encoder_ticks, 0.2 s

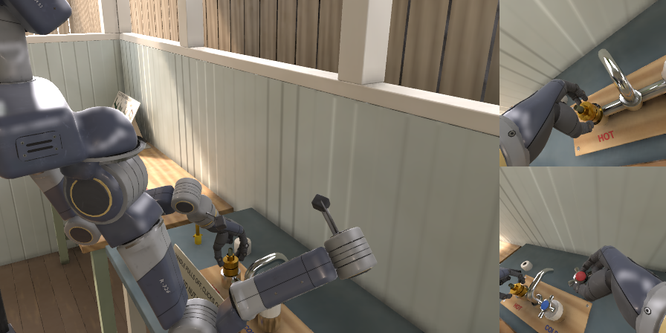R joints 53 30 -9 88 60 -97 -2, 480 -347 220, 8 71 -70, 99 -11 0, 13, tips 15 27 124, 16 64 125, 6 45 62, -10 43 55, -22 42 51. L joints -6 27 -47 89 -8 -83 47, 469 -49 93, 0 1 -100, -100 10 0, 43, tips 15 -18 124, 25 -75 126, 6 -76 125, -10 -43 56, -22 -42 51. Torso joints 709. Base. Camera -198 -841 740, 64 69 -35, 73 -68 0
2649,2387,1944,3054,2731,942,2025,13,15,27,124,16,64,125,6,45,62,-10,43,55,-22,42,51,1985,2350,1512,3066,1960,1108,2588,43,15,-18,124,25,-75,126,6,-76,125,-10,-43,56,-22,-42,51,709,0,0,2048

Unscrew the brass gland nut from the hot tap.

2649,2388,1944,3052,2732,943,2024,0,20,65,108,23,25,103,6,45,62,-10,42,55,-21,42,51,2096,2334,1494,3088,2148,1225,2236,47,15,-16,124,24,-78,126,7,-78,125,-10,-42,60,-22,-41,54,709,0,0,2048
